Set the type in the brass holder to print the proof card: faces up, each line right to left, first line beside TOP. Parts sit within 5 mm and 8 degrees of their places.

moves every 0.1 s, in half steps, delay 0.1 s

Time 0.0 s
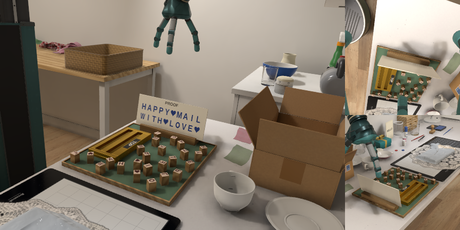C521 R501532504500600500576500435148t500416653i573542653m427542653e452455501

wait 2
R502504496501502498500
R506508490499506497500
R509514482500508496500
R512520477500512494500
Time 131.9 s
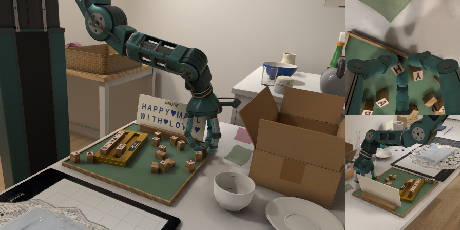C521 R529592438513597480453488413019t500483653i515509652m483510653e454514458

R496480500t500507496i493496496m510495495
R481460494501506503500
R460448486502514505500t500507497i495497498
R430462476503524510500i498499499
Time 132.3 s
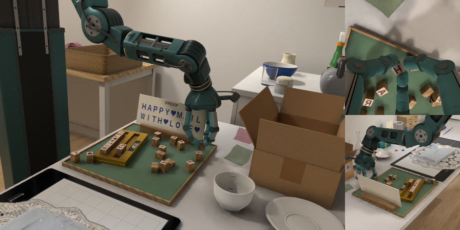C521 R524584437510597480449488415013t500484652i508505649m484509652e449517459

R404484465504534512500
R393498460503538514500
R391500460500540515500
R390500462498540516500
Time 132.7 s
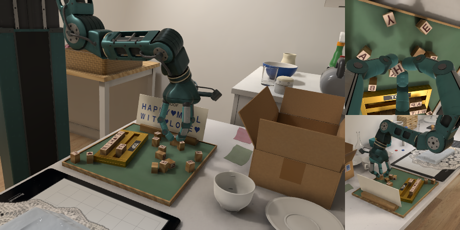C521 R502582429496598481429484431012t500484652i507504648m484509652e435523461

R392502462498538516500
R392502462496538516500
R395500461496536516500
R412500468495530513500
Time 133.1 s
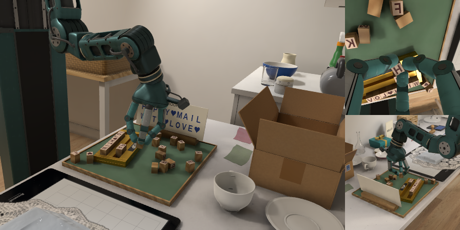C521 R478582421480597483415474453012t500484652i507504648m484509652e424526465

R436502476495524511500
R466502488
R489500495
R501500498497500501500
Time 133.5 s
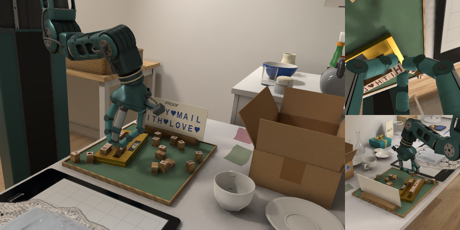C521 R469582418474595483412470463012t500484652i507504648m484509652e421527466

hold
hold
R500512504502498501500
R503526510502496501500
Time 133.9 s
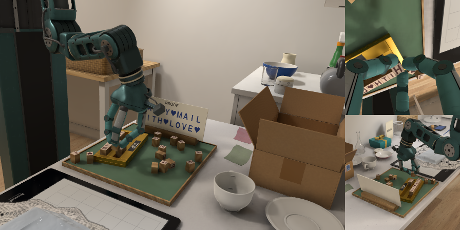C521 R469583418474595483412469463012t500484652i507504648m484509652e421527466

R503528510
R504520506501498498500
R503512503
R504506502
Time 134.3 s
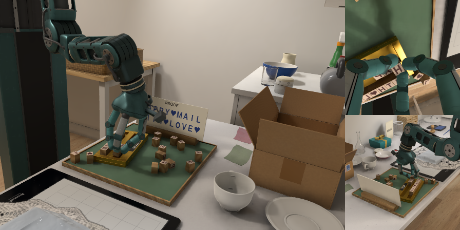C521 R470588419474595483413470462012t500484652i507504648m484509652e421527467

R504502500
R503500497498500495500
R497502501496500483500
R490502503492500471500
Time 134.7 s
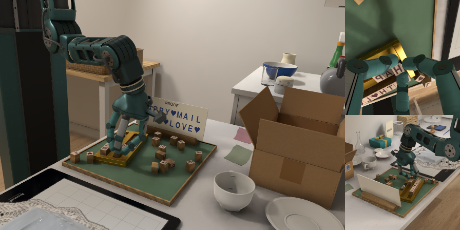C521 R471588419479596482411474462012t500484652i507504648m484509652e419527468

R486502503493500469500
R488500502494500474500
R493500501495500485500
hold
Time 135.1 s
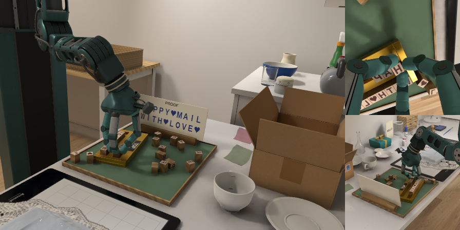C521 R469588420497597477408489463012t500484652i507504648m484509652e411528476

hold
hold
hold
Rt500503499m505498498
R500502500t500499500m501500500
